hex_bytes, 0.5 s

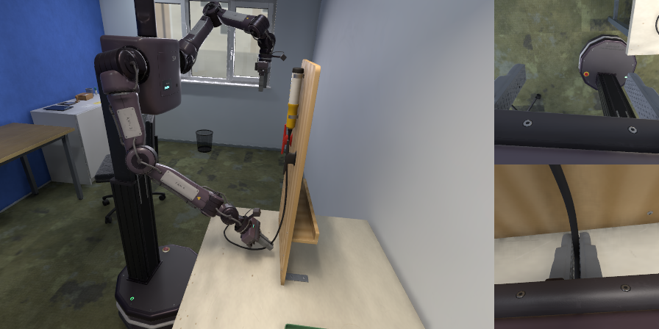R 128 709 764, 78 62 -8, -11 0 -99, 6. L 90 199 1321, 0 100 0, -21 0 -98, 110. Base. Camera 760, 2 43 90, 100 -6 0

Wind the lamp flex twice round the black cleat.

993DDB7227AE66A854F3D7FF8157FB800800800000800800800
